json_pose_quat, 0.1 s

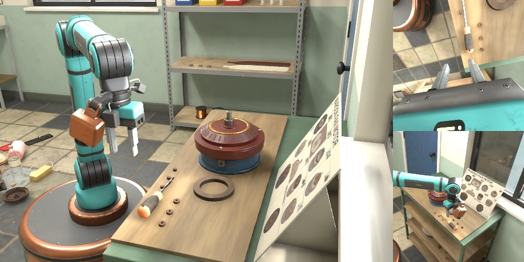R 464 -535 191, 1 0 -100, 99 -12 1, 45. Base. Camera 832 -1323 620, -21 89 -41, 98 21 -4
{"arm": {"position": [0.464, -0.535, 0.191], "rotation": [0.002, 0.748, 0.663, 0.003], "gripper": 0.045}, "base": [0.000, 0.000, 0.000]}

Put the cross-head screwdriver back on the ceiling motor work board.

{"arm": {"position": [0.456, -0.534, 0.205], "rotation": [0.000, 0.748, 0.664, 0.003]}}
